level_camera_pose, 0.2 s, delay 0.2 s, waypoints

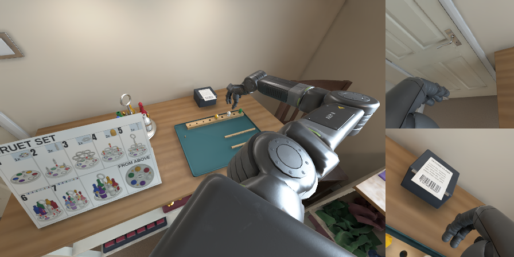R 224 501 652, 0 100 0, -26 0 96, 32, tips 14 23 125, 24 71 125, 6 70 125, -10 40 66, -22 39 59. L -579 144 78, 0 100 0, 81 0 -59, 96, tips 15 12 123, 21 -106 124, 4 -106 125, -13 -107 122, -28 -104 102. Base. Head -54 46. Camera 603, 2 73 68, 100 -2 0
R556625413500600500474500596032t500500500i500500500m500500500r500500500l500500500 L355536269500600500581500441096t500500500i500500500m500500500r500500500l500500500 B500500500 E500500

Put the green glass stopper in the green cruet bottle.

R568628417500600500467500594032l500500499 L355536270500600500581500441096 E501500
